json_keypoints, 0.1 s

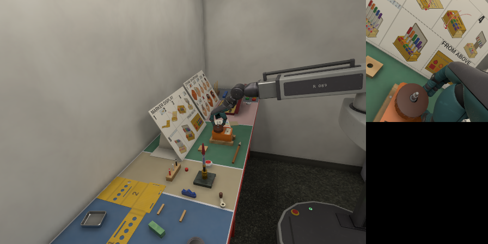R 676 -104 889, -3 2 -100, 97 -23 -3, 27, tips 5 29 119, 23 69 123, 7 73 123, -8 29 64, -17 31 56. Base. Camera 505 902 1413, 32 -84 -43, -95 -31 -9
{"arm": {"points": [679.0, -106.4, 1009.4, 653.1, -99.0, 890.2, 698.5, -109.9, 888.8], "thumb": [5.0, 28.9, 119.3], "index": [23.0, 68.5, 122.6], "middle": [6.9, 72.7, 123.2], "ring": [-8.2, 28.9, 64.1], "little": [-17.3, 31.0, 56.4]}, "base": [0.0, 0.0, 0.000]}

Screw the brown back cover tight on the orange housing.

{"arm": {"points": [678.5, -106.4, 1009.5, 660.8, -101.0, 890.0, 689.9, -108.0, 889.1], "thumb": [15.8, 42.6, 115.4], "index": [22.0, 59.5, 120.8], "middle": [6.1, 59.0, 119.0], "ring": [-8.6, 29.2, 63.2], "little": [-16.7, 31.1, 56.9]}, "base": [-0.1, -0.1, 0.000]}
